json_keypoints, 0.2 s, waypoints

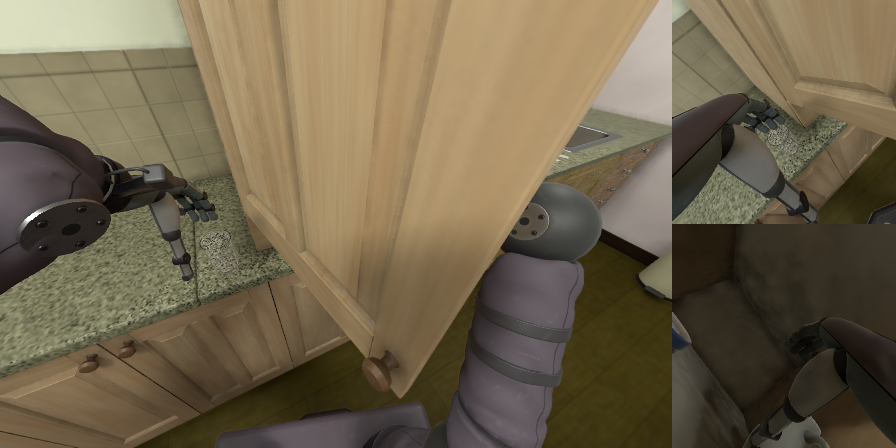R 821 -117 1169, 92 13 -36, 27 43 86, 114, tips 15 -25 137, 21 109 141, 3 109 141, -12 110 136, -28 107 120. L 370 183 1138, 4 -14 -99, -100 -1 -3, 114, tips 15 24 137, 21 -109 141, 4 -109 140, -13 -110 136, -28 -111 118. Camera 56 -10 1423, 75 -9 -65, -12 -99 0
{"right": {"points": [710.0, -132.9, 1212.2, 802.5, -145.4, 1111.2, 839.2, -88.3, 1227.0], "thumb": [15.0, -24.7, 137.3], "index": [20.7, 109.5, 140.9], "middle": [3.5, 108.9, 141.0], "ring": [-12.3, 110.1, 136.2], "little": [-27.6, 107.3, 120.1]}, "left": {"points": [366.1, 199.4, 1256.5, 303.3, 182.3, 1135.4, 437.4, 183.8, 1140.0], "thumb": [15.1, 24.4, 137.4], "index": [21.0, -109.2, 140.6], "middle": [4.0, -109.3, 140.5], "ring": [-12.5, -110.0, 135.9], "little": [-28.1, -111.1, 118.1]}}

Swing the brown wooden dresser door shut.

{"right": {"points": [669.6, -147.8, 1217.4, 760.6, -163.5, 1115.5, 800.0, -106.5, 1230.4], "thumb": [15.3, -25.1, 137.5], "index": [20.8, 109.6, 141.2], "middle": [3.5, 109.1, 141.0], "ring": [-12.8, 110.6, 135.9], "little": [-27.7, 111.1, 117.6]}, "left": {"points": [366.1, 199.3, 1256.5, 303.5, 182.1, 1135.3, 437.6, 183.7, 1140.1]}}
